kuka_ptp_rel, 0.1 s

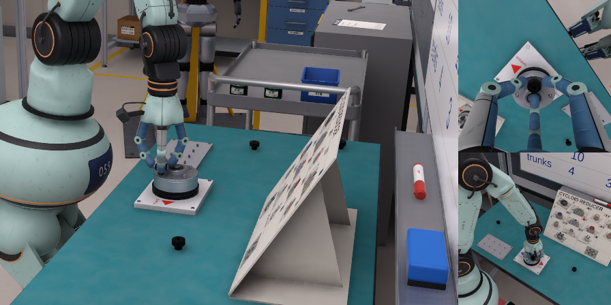R joints 33 10 137 11 26 -150, 249 -177 84, 0 0 -100, -28 96 1, 30, tips 0 -23 147, 20 11 146, -20 11 146. Torso joints 262. Base. Camera 662 -1606 656, -17 92 -34, 98 20 5

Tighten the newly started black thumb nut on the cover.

PTP_REL {A1 -0.05, A2 0.21, A3 -0.03, A4 -0.03, A5 -0.15, A6 -2.53}
GRIP(20.9)
